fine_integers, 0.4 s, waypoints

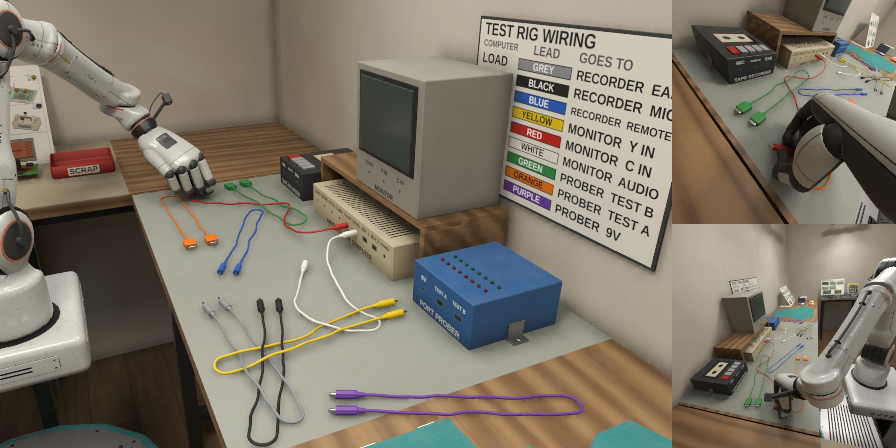R 494 302 0, 27 15 -95, 46 -89 -1, 6, tips 24 47 155, 25 86 157, 9 63 99, -14 58 87, -31 56 79. Base. Camera 223 -1093 519, 39 83 -40, 90 -43 0
49426,30248,44,-29383,-7079,-4652,624,2389,4723,15496,2500,8620,15733,880,6333,9855,-1407,5750,8742,-3126,5636,7880,0,0,0

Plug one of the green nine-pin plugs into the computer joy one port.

49164,30154,1066,-29383,-7078,-4652,553,2403,4793,15500,2498,8573,15712,891,6313,10294,-1407,5750,9342,-2967,5536,8478,5,1,0
